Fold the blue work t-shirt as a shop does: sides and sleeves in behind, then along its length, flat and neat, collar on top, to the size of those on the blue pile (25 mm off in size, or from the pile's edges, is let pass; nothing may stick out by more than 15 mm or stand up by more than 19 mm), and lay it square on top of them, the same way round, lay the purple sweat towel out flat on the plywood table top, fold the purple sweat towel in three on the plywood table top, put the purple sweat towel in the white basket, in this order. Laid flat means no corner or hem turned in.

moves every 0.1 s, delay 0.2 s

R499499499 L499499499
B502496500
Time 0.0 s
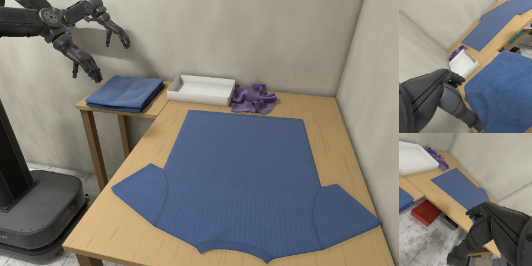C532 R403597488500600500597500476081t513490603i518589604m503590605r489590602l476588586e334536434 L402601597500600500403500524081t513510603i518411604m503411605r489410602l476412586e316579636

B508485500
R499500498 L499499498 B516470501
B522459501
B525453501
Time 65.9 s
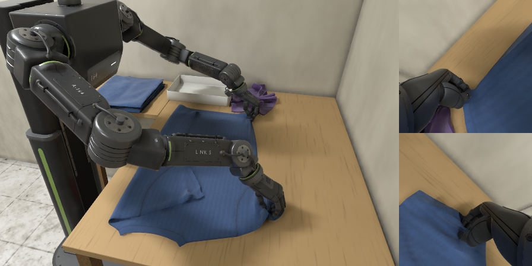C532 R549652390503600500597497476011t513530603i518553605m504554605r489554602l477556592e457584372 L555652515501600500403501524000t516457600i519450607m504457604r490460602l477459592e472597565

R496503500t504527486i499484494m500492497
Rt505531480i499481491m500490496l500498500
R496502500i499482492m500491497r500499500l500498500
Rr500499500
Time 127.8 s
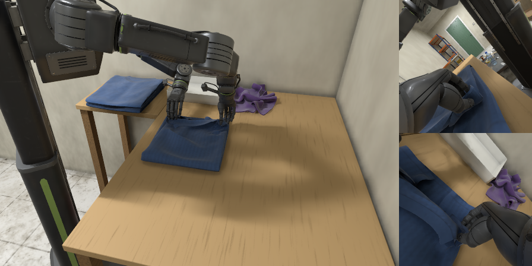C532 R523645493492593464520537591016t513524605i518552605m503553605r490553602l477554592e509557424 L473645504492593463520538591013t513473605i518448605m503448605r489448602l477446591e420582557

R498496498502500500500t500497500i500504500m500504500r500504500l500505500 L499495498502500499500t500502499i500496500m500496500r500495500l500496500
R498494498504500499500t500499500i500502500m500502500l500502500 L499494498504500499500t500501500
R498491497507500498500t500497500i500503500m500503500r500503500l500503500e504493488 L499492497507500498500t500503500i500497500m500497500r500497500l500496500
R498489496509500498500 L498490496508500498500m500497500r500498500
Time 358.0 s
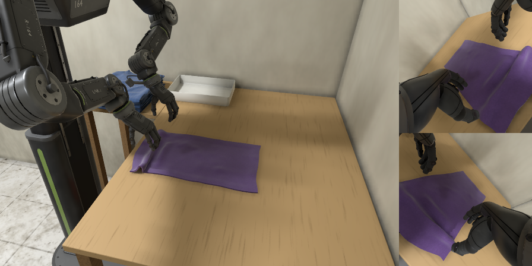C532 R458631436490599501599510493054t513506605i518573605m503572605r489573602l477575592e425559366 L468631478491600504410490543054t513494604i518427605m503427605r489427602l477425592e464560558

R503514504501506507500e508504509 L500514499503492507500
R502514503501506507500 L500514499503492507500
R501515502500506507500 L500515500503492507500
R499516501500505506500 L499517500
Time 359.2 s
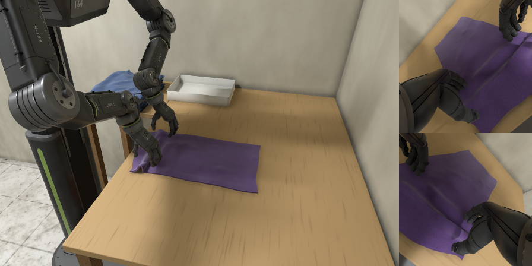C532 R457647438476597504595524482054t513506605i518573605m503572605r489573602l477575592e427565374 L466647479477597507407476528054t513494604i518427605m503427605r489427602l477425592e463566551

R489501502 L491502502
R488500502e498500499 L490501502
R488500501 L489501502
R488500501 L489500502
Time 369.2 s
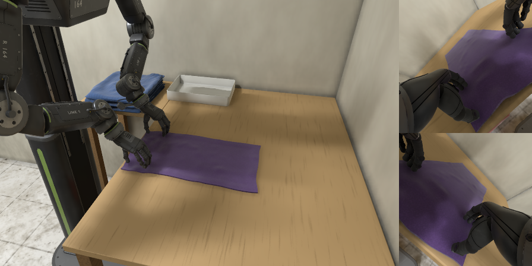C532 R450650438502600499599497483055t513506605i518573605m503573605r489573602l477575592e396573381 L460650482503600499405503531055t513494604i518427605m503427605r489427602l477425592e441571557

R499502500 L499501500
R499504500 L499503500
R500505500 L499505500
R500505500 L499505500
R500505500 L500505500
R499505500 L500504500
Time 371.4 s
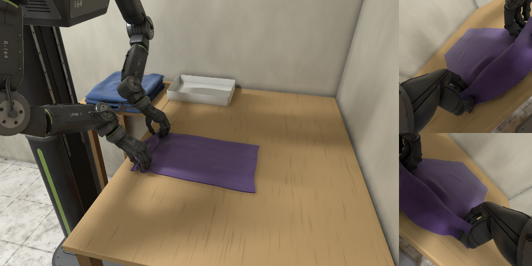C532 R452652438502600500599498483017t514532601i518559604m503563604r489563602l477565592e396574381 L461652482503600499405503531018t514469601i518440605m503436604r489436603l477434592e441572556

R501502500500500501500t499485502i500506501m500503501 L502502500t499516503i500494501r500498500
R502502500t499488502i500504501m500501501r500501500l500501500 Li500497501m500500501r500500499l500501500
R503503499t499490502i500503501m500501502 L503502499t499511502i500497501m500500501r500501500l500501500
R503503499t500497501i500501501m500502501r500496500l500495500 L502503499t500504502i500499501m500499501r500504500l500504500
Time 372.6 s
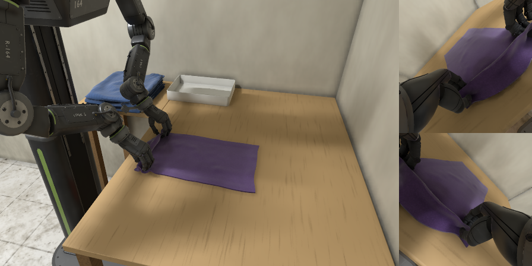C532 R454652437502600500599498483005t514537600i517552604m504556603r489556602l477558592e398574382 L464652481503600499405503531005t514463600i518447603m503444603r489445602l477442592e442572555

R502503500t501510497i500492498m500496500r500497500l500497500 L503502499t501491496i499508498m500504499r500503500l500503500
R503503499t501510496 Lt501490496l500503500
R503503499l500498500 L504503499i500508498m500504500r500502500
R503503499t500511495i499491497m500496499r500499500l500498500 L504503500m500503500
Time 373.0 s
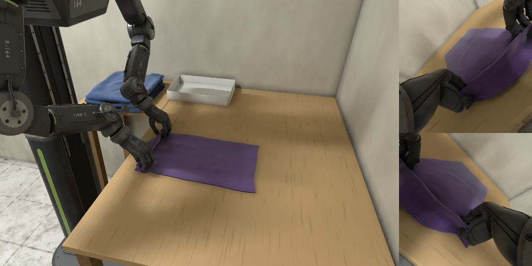C532 R455652437502600500599498483003t514537601i518551604m503553604r489551602l477554592e398574382 L464652481503600499405503531004t514464601i517448604m503446604r489448602l477446592e442572555

R503503499l500498500 L504503500t501489496i500509498r500501500l500501500
R504503499r500499500 L504502500m500503499r500501500l500502500
R504503499 L504503500t501488495i499509497r500502500
R504502499 L504503500i499510497
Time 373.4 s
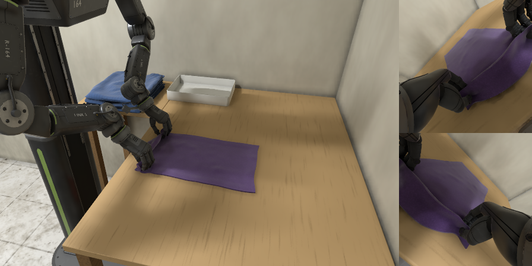C532 R455652437502600500599498483002t514537601i517551604m503551604r489549602l477551592e399574382 L465652481503600499405503531002t514464601i518449604m503449604r489450602l477448592e442572554

R504503499 L504503500t501487495l500501500
Rt501511495i500490497l500499500 L504503500
Lm501503500
R502502499 Lm501504499r500501500l500501500
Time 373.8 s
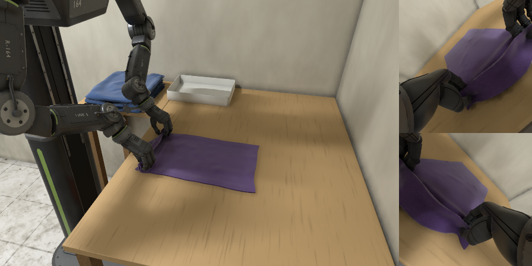C532 R456652437502600500599498483001t514537601i517551604m503551604r489549602l477551592e399574382 L465652480503600499405503531002t514464601i517449605m503450604r489452602l477450592e443572554

Rt501512495r500499501 Li500511496
Rm500497499 Lt501486494
hold
R501503499
hold
Lr500501500
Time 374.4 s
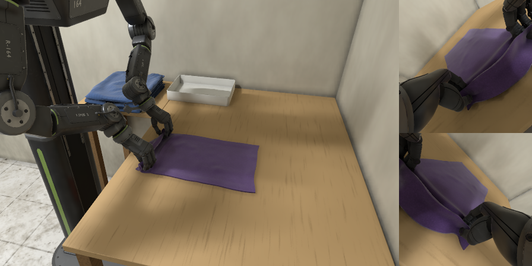C532 R457652437502600500599498483001t514537601i517551605m503551604r489548603l477550592e399574382 L466652480503600499405503531002t514464602i518449605m504450604r489453602l477451592e443572554

L501503500
L501502500
R501501499500501501500 L501501500501499501500
R501499499 L502499500501499502500
R502496499500501502500 L502496500l500501500
R502493499500500503500l500499500 L502493500501500502500
R503490500500500503500t501513495m500496499 L502490500501500503500
R503488500500500503500i500489496 L503488500501500503500
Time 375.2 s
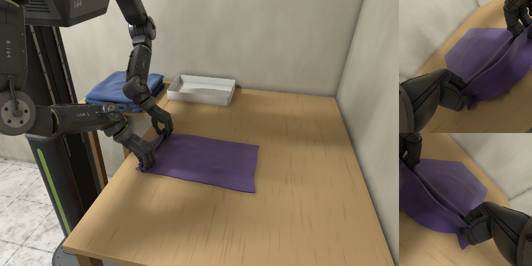C532 R457652437501600500598499482002t514537601i517551605m503551604r489548603l477550592e399574382 L466652480502600499405502530002t514464602i518449605m504450604r489453602l477451592e443572554

R504487500500500503500r500499500 L504486500501500503500
R505485499501500503500t501513494i500488496l500499500 L506485499501500503500
R507484499501500504500m501495499 L508484498501500504500
R509483498501500504500 L510484498501500504500
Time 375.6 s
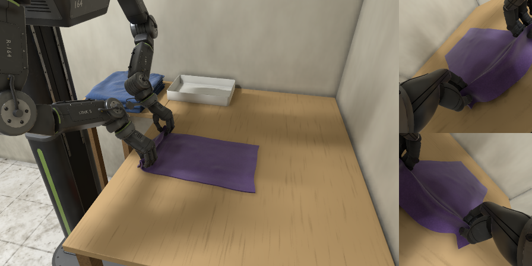C532 R458648436497600500598503482001t515538602i518552605m503551604r489547603l477549592e400574380 L467648480499600501405498530002t514464602i518449605m504450604r489454602l477452592e445571556

R511483498501500504500i499487496r500499500 L512483498501500504500
R512483497500500504500t500514494m500496498l500499500 L514482497501500504500
R515483497501500504500 L516483497502500505500
R516484497501500505500t500515493i499487495m500495498r500499500 L518484496502500505500
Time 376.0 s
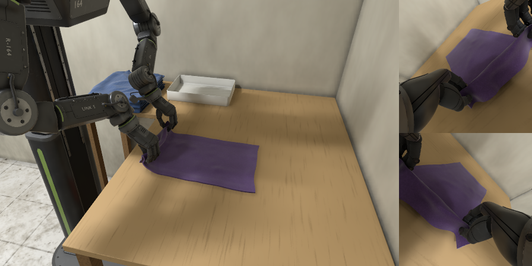C532 R461643436493600501598507482001t515537602i518551605m504550605r489547603l477548592e402572378 L471643480494600502405494530002t514464602i518449605m504450604r489454602l477452592e448569557

R518486497501500505500l500499500e519496496 L520486496502500505500e520494496
R520488496501500505500 L521488495501500505500
R521490496501499505500 L523490495501500505500
R522492495501500505500 L523493495501500505500i499512496
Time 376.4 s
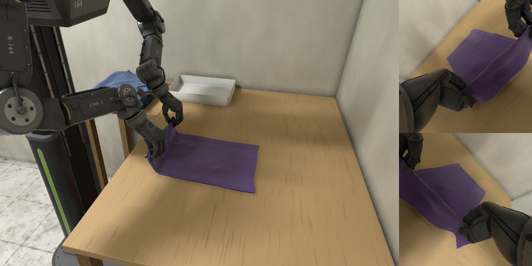C532 R466637435488599503598513482000t515537602i519551606m503549605r489545603l477547592e407571377 L476637478489599504405488530002t514464602i518449605m504450604r489454602l477452592e453568556

R522495495500500505500 L524495495502500505500
R522498495500500505500 L524498495502501505500
R521501495501500505500 L524501495502501505500t501485493m500504498
R521504496501500505500 L523504496501500505500r500501500
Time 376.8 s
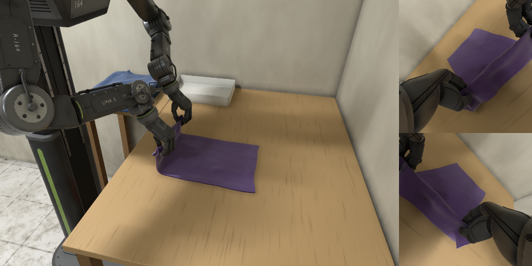C532 R473635433482598503597518483000t515537602i519551605m503549605r489545603l477546592e413570377 L484635477483598505406482530002t514464602i518449605m504450604r489454602l477452592e459566554

R520506496501500504500 L521506496501500505500
R519509496501500504500 L520508496501500505500
R517510496501500504500 L518510496502500504500
R515512497501500504500 L516512497501500504500
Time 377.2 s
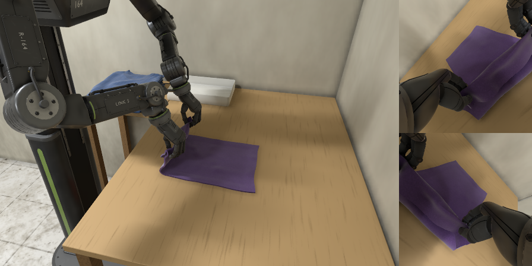C532 R480636432476597504595524483000t515537602i519551605m503549605r489545603l477546592e419570378 L492636475477597507408476530002t514464602i518449605m504450604r489454602l477452592e463566550

R513512497501500504500 L514513497501500504500
R511512498501500504500 L512513498501500504500
R509512498500500504500 L510512498501500503500
R507512499500500503500 L508512499501500503500
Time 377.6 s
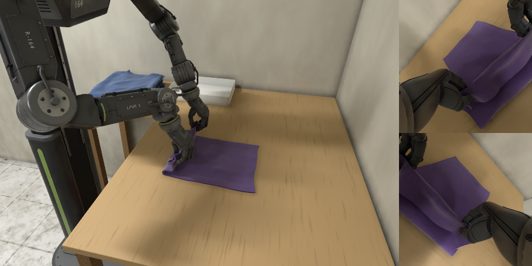C532 R486640431471596505594529483000t515537602i519551605m503549605r489545603l477546592e424570381 L497640474472595509409470529002t514464602i518449605m504450604r489454602l477452592e466566545

R505512499500500503500 L505511499501500503500
R504511499501500503500 L504510499501500503500e506499490
R503509499 L503509500501500503500
R502508499500500502500 L502508500501500502500
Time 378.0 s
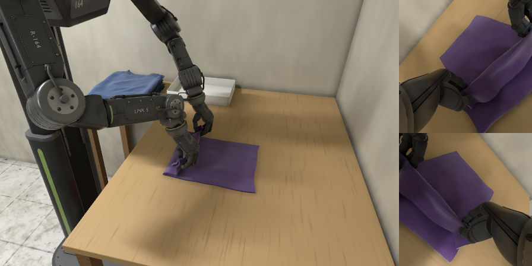C532 R489644430467594506593534483000t515537602i519551605m503549605r489545603l477546592e427571384 L500644473468594510410466529002t514464602i518449605m504450604r489455602l477452592e468566541

R501506500500500502500 L501507500501500502500
R500504500500500502500 L500505500501500502500m500504499
hold
R499501500
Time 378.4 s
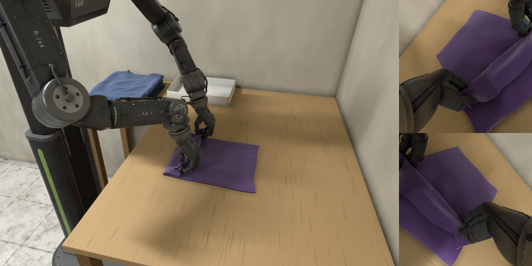C532 R490647430464593506592536484000t515537602i519551605m503549605r489545603l477546592e428571385 L501647473465593511412463528002t514464602i518449605m504450604r489455602l477452592e469566539

Lm500505498
Ll500501500
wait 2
R500500501500500499500t500513494i498488496 L500499500500500499500
R501500501500500498500t500512495i498489497m500497499 L500499499499499497500
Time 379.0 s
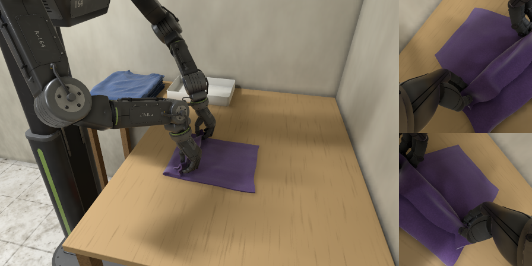C532 R490648430463593507591537484000t515537602i519551605m503549605r489545603l477546592e429571386 L502648473464592512412462528002t514464602i518449605m503451604r489454602l477453592e469566538

R502500501500500497500t499507497i499491497m500498499r500501500l500501500 L501499498t500490496i499509497m500503499r500499500l500498500
R502499501499501497500t499498500i500497499m500501500r500504500l500505500 L500499498499499496500t499501500i499503499m500499500r500495500l500495500
R502499501499501497500t498490502i500501500m500504501r500508500l500506500 L501498498499499496500t498509502i499499500m500497501r500493500l500495500
R502498501499501497500m500503501r500506500l500506500 L500498498499499496500t498510502i499498500m500497501l500494500
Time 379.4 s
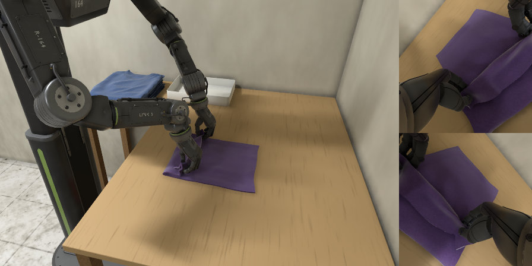C532 R490648430465593507592536484001t515536603i518551606m503549605r489546603l477547592e429571386 L502648473466593511411464528002t514465602i518449605m503450604r489454602l477452592e469567538

R502498501499500496500t498487502i500505500m500506501r500507500l500506500 L501497499498499496500t499512502i500495501m500495501r500494500l500493500
R501497500499500495500t499495501i500502500m500502500r500502500l500503500e500499497 L500497499498499495500t500506501i500497500m500498500r500497500l500496500
R500496500499501493500t500494500i500505500m500505500r500505500l500506500 L499495499498500493500t500505500i500495500m500495500r500495500l500495500
R499494500499501491500t500500499i500501500m500501500r500501500l500502500 L498494499498500492500t500501500i500499500m500499500r500498500l500498500
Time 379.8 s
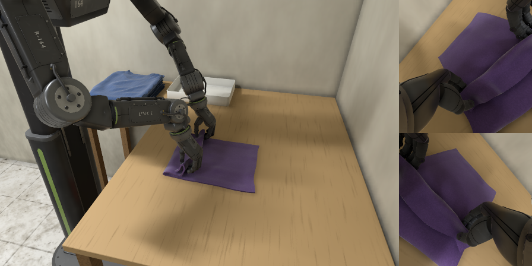C532 R491648430469595506593532482016t513525605i518553606m503554606r489554603l477554592e428571387 L503647472470595509409469527017t512476605i517446606m503446606r489446602l477445592e468567539

R498493501499501490500t500495500i500505500m500505500r500506500l500506500 L497493500498499491500t500504500i500495500m500495500r500495500l500495500
R497492501498501490500t500499500i500501500m500501500r500501500l500501500 L496492500497499490500t500502500i500498500m500498500r500498500l500498500
R496491501498501490500t500494500i500506500m500506500r500506500l500506500 L496491500497499490500t500505500i500495500m500494500r500494500l500494500
R496491501498501490500t500499500i500501500m500501500r500501500l500501500 L495491500497499490500t500501500i500499500m500499500r500499500l500499500
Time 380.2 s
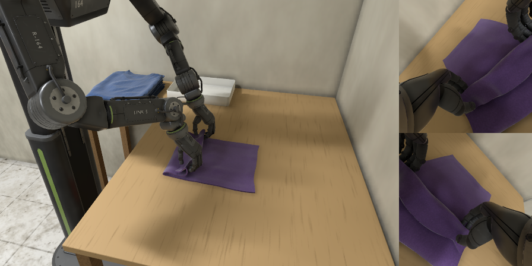C532 R492646430478597504596522481023t512521605i518557606m503557606r489558603l477559592e426571385 L503646472478597507407477527024t513479605i517442605m503443605r489442602l477440592e466568541

R495492502498501490500t500494500i500506500m500506500r500506500l500507500 L495493501497499490500t500506500i500495500m500494500r500494500l500494500
R495494502498501489500t500499500i500501500m500501500r500501500l500501500 L495494501497499489500t500502500i500499500m500499500r500499500l500499500
R494496501498501489500t500494500i500506500m500506500r500506499l500506500 L494496501497499489500t500506500i500494500m500494500r500494500l500494500
R494497501498501489500t500499500i500501500m500501500r500501499l500500499 L493497500497499489500t500501500i500499500m500499500r500499500l500499500
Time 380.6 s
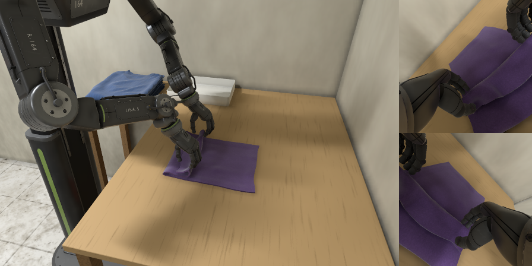C532 R491643431489599502597511479031t512517605i518561606m503561606r489562603l477564592e422572384 L502643472490599503404489527032t512483605i517438605m503438606r489438602l477436592e463568544

R494498502498501490500t500494500i500506500m500506500r500506500l500506500 L493499501498499490500t500506500i500494500m500494500r500494500l500494500e490504504
R494498502498501489500t500499500i500501500m500501500r500501500l500501500 L492499501498499490500t500502500i500499500m500499500r500499500l500499500e490504503
R493499502497501489500t500494500i500506500m500506500r500506500l500506500 L492499501497498489500t500507500i500493500m500494500r500494500l501496500e489504503
R493499502497502489500t500499500i500501500m500501500r500501500l500501500 L493499501497498489500t500502500i500499500m500499500r500499500l500499500
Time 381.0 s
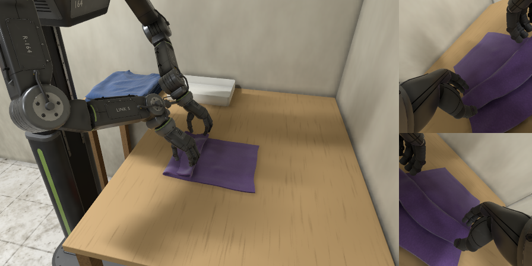C532 R490642431502600500598498478040t512513605i518566606m503566606r489566602l477568592e417573384 L500642472502600500403502526041t512487605i518434605m503434606r489433602l476431592e459570546

R494500502498502490500t501493500i500506500m500506500r500506500l500506500 L493500501497498489500t500506500i500494500m500494500r500494500l500494499
R495500502498501490500t501498500i500501500m500501500r500502500l500501500 L494500500498499490500t500502500i500498500m500498500r500498500l500498500
R496501502498501491500t500493500i500506500m500506500r500507500l501503500 L495501500498499491500t500506500i500494500m500494500r500494500l501497500
R496502502498500492500t500497500i500503500m501503500r500503500l500501500 L496502499498500492500t500503500i500498500m500498500r500498500l500498500
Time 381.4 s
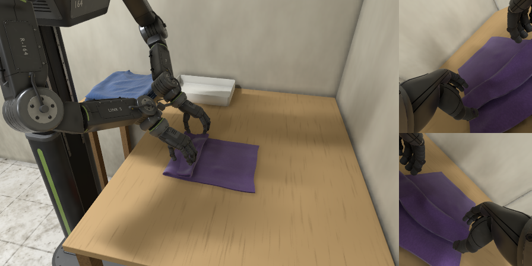C532 R488642431513599497596486477048t512509605i518570606m503570606r489570602l477573592e413575385 L499642472514599497404514524050t512492605i518430606m503429606r489429602l477427592e455571547

R497504501498500492500t500494500i500506500m501506500r500506500l500507498 L496504499498500493500t501505500i500495500m500495500r500495500l500495499
R497505501498500493500t500497500m500503500r500502500l499505498 L497504499498500493500
R498505501499500493500t500495500i500505500m500505500r500504500l500505498 L497506500498500493500t500504500i500495500m500495500r501495500l500496498
R498506501499500493500 L497506500498500493500
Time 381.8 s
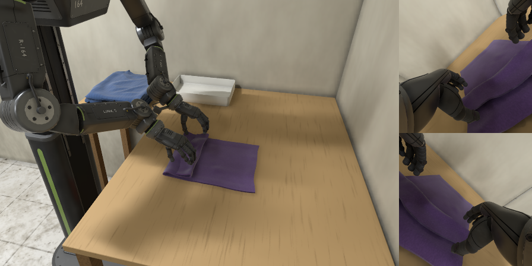C532 R488643432523597494594477477059t513504605i518575606m504575606r489576602l477576591e410576386 L498643472523597494406524523059t512496605i518425606m503425606r489425602l477424591e452573547

L498504500499500495500
R499502501499500497500i500500499
hold
hold
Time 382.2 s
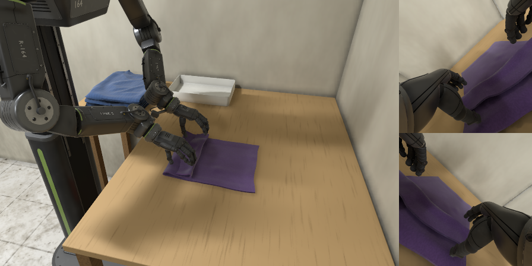C532 R488645432529595493593470477066t512500605i518579606m503579606r489578602l477578591e409577388 L498645472530595493407530523066t512500605i518421606m503421606r490421602l477423591e449574546

R499500500
hold
R500500500e504499498 L500500499
R502502500 L501502498
R503503499 L503503497
R504504500 L504504496
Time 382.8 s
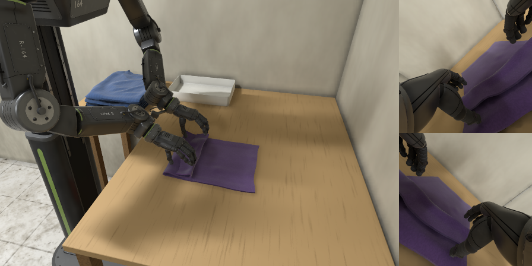C532 R488645432530595493592469477066t512500605i518578605m503579606r489579602l477578590e409577389 L498645472530595493408531522066t512500605i518421606m503421606r490421602l477423591e449574546

R505503500 L504503496
R505503500 L504503496
R505502499 L504502496
R506501499 L505501496
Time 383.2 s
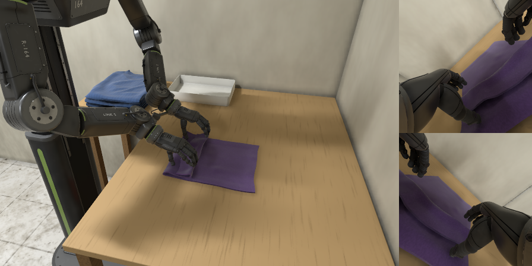C532 R489646432530595492592469477066t512500605i518578605m503579606r489579602l477578590e411577389 L499646470530595493408531522066t512500605i518421606m503421606r490421602l477423591e449575544

R506500500500500499500 L505501496500501499500
R507500500 L506500496
R507500500 L506500496
R507500500 L506500496
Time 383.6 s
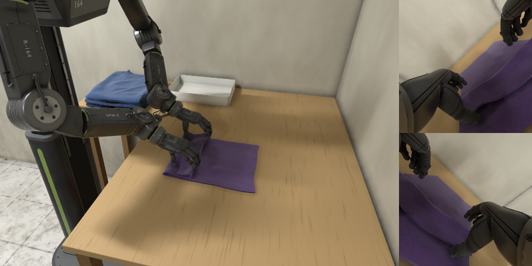C532 R491647432530595492592469477066t512500605i518578605m503579606r489579602l477578590e412577390 L501647469530595493408531523066t512500605i518421606m503421606r490421602l477423591e450575542

R507500500 L506500496
R508500500500500499500 L507499496500499499500
R508500500 L507499496
R508499500 L508499495500499499500
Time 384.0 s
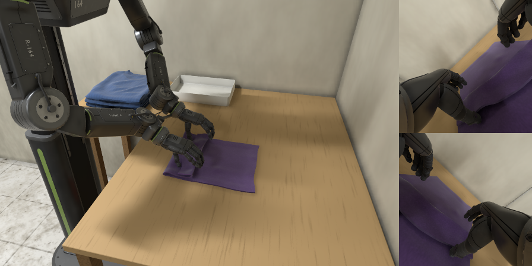C532 R494647432530595493592469478066t512500605i518578605m503579606r489579602l477578590e413577391 L503647468530595492408531523066t512500605i518421606m503421606r490421602l477423591e451575540

R509499500 L508499496
R509499500499502499500 L508499496500499499500
R509499500 L508499497
R508499500 L508499496
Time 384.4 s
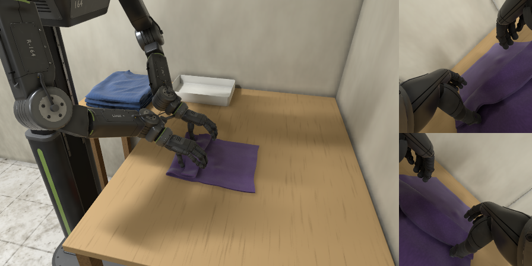C532 R497647431531595494592468478066t512500605i518578605m503579606r489579602l477578590e415577391 L506647466531595491408532524066t512500605i518421606m503421606r490421602l477423591e452575539

R509499499 L508499497
R509499499 L508499497
R509499499 L509499497
R509499499 L508499497
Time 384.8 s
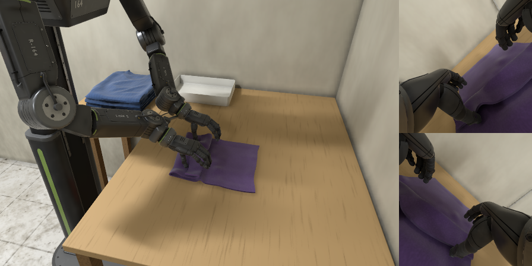C532 R500647431532595494592468478066t512500605i518578605m503579606r489579602l477578590e417577392 L509647466531594490409533524066t512500605i518421606m503421606r490421602l477423591e453575538

R509499499 L508499497e507499492
R509499499 L508499497
R509499499 L508499496
R509499499 L509499496
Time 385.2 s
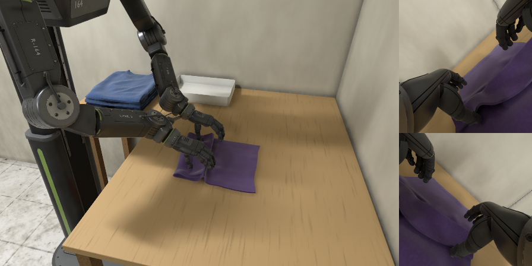C532 R503647430532595494592467478066t512500605i518578605m503579606r489579602l477578590e419577392 L512647465532594490409533524066t512500605i518421606m503421606r490421602l477423591e455575537

R509499499 L509499497
R509499499 L509499497
R509499499 L508499497
R509499499 L508499497
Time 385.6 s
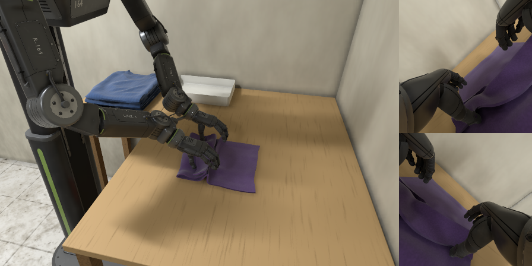C532 R506647429532595494592467478066t512500605i518578605m503579606r489579602l477578590e421576393 L515647464531594490409533524066t512500605i518421606m503421606r490421602l477423591e457574535

R509499498e511498504 L508499497
R509499498 L508499497502498500500
R509499499499502501500 L508500497
R509500499 L508500497
